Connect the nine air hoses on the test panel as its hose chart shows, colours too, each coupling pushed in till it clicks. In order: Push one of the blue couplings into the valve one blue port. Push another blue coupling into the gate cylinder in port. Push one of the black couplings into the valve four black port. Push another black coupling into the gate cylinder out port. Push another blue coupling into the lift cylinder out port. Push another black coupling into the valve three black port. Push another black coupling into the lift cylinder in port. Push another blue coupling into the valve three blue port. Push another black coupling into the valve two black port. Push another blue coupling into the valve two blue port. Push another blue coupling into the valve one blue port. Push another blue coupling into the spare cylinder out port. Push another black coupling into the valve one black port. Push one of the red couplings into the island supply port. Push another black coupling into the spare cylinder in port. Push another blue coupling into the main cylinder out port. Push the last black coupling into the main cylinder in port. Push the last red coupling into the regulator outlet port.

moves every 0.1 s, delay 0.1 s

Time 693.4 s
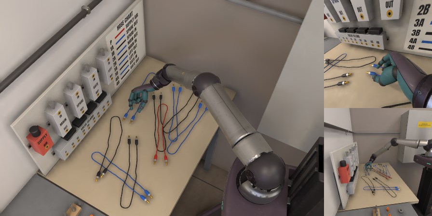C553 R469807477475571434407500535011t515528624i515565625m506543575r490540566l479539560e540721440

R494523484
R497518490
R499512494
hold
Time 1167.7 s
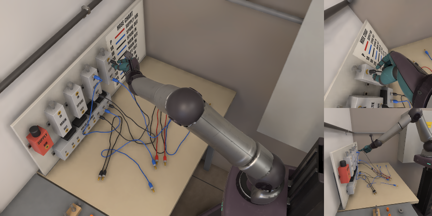C553 R454742489420539546556520580008t515530625i515563626m506543574r490541566l478539559e517669379

Rt501506500i501494500
Rt500505500i501494500
Rt500501500i501494500
Rt500504498i500495498
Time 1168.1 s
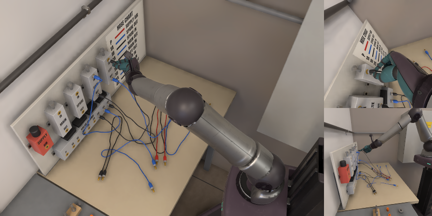C553 R454743489420539546556521580000t515536625i516557627m506543574r490541566l478539559e517669379

Rt501510496i501490496m500500498r500500498l501500498
Rt501517494i502486494m500500497r500500497
R499499500t501515496m500500497l501501497
R498498500t500508498i501492497m500500497r500500497
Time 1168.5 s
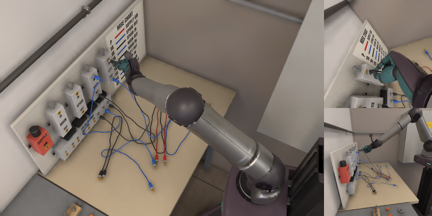C553 R454743489420539546556521580000t515538624i516555626m506543572r490541564l479539558e517669379

R497498501t501508498m500500497r500500497l500500498
R495498502t501509497i501491497r500501498l500501498
R494498503t502510497i502489496m500500498r500501498
R493499503t502508498i502491497r500501499
